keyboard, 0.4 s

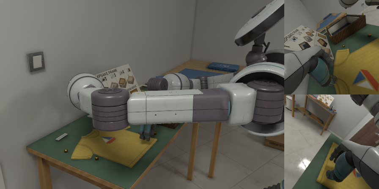R 53 583 1029, 0 100 0, -47 0 -88, 40, tips 22 28 153, 30 88 155, 6 88 154. L -210 558 1147, -1 100 1, -43 0 -90, 40, tips 22 -28 153, 30 -88 155, 6 -88 155. Base. Camera 637, 1 34 94, 100 -3 0

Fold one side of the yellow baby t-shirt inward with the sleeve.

R> a5 s37 q3 L> a10 s52 q3 x1 B 9 -3 -3.4
